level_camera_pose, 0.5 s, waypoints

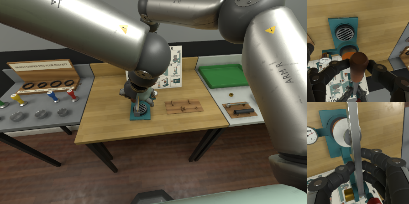R -84 360 538, -31 95 -2, -95 -31 -2, 6, tips 0 -12 144, 23 11 147, 0 11 146, -23 11 146. L -78 366 357, -24 86 46, -97 -26 -3, 22, tips 0 22 143, 23 -78 145, 0 -18 145, -23 -78 145. Base. Camera 642, 0 74 67, 100 0 0
R479590385469595498405469498006t500500500i500500500m500500500r500500500 L480592339476586546403474497022t500500500i500500500m500500500r500500500 B500500500

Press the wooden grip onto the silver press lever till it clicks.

R479590383469595498405469497000t500532480i500480490m500483492r500483492 L480592342476585546403474496007t500469485m500545470r500499500
